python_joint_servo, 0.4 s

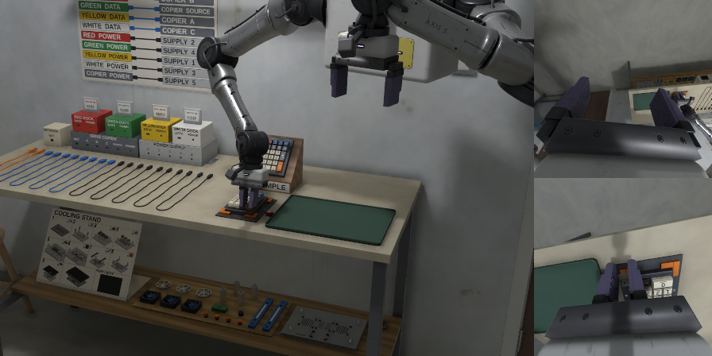R joints -5 67 -66 118 11 -48 57, 172 -333 67, 17 5 -98, 30 -95 0, 18. L joints 77 41 -58 102 85 -115 57, 524 225 538, 0 0 -100, 0 -100 0, 94. Torso joints 587. Base. Camera 1516 783 800, -74 -58 -35, -62 79 1
right.servo_j([-0.089, 1.162, -1.147, 2.062, 0.184, -0.846, 0.991])
right.gripper.move(0.018)
left.servo_j([1.348, 0.709, -1.009, 1.779, 1.481, -2.008, 1.002])
left.gripper.move(0.094)
torso.move(0.587)
base.move(0.000, 0.000, 0.000)

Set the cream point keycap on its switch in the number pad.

right.servo_j([-0.307, 1.146, -0.915, 2.062, 0.147, -0.957, 1.684])
right.gripper.move(0.014)
